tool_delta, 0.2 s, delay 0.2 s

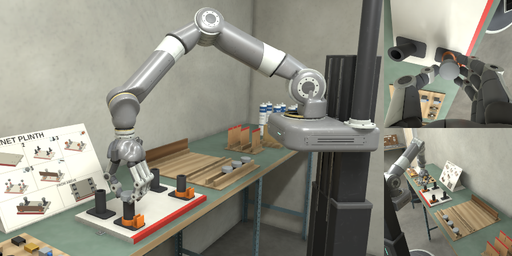R -195 421 1040, 3 100 -1, 93 -3 -37, 43, tips 0 -31 174, 30 27 176, 0 36 178, -30 27 176. Base. Camera 535, 0 20 98, 100 -1 0

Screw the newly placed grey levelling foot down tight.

R500502500500497604484t500516496i500495500m500485498r500495500 B500500500
